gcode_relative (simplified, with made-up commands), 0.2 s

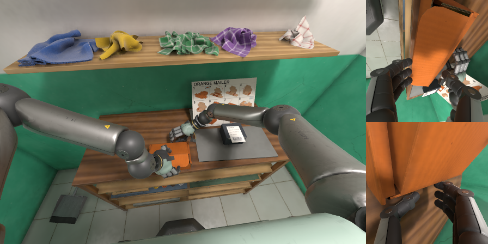R 592 -14 839, -11 76 -64, -8 64 77, 31, tips 0 -25 145, 23 23 147, 0 23 147, -23 23 146. L 413 11 942, 43 -34 -84, 90 17 39, 63, tips 0 41 145, 23 -38 146, 0 -40 146, -23 -39 146. Base. Head -7 48. Camera 134 -9 1509, 66 -8 -75, -12 -99 0

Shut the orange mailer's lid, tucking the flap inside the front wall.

T1 G91 G1 X0.0 Y0.0 Z0.0 A0.0 B0.0 C0.0 S30.4
T2 G91 G1 X6.0 Y-0.3 Z-4.3 A1.0 B-2.2 C0.8 S61.8
